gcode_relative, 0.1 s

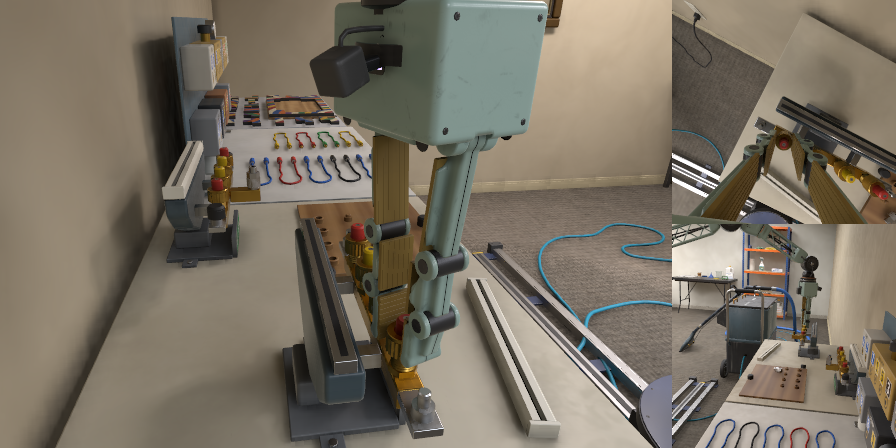R 1006 340 151, 0 0 -100, 34 -94 0, 30. Base. Camera 1117 659 379, -15 -91 -39, -99 16 1

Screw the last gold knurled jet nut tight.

G91 G1 X0.0 Y0.0 Z0.0 A0.0 B-0.2 C-8.8 S21.6
